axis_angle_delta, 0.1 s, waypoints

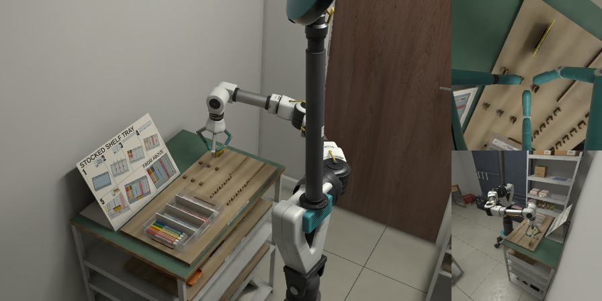R 676 -301 64, 9 2 -100, -99 -12 -9, 22, tips 0 -17 167, 15 9 167, -15 9 167. Base. Camera -609 1147 1491, 52 -62 -59, -77 -64 0

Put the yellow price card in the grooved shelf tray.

position: 1.7 -6.0 -0.8; rotation: -0.16 0.98 0.13 4.7; gripper: 2.2; thumb: 0.0 -0.1 0.0; index: 0.0 0.0 0.0; middle: 0.0 0.0 0.0
base: 0.0 0.0 0.0
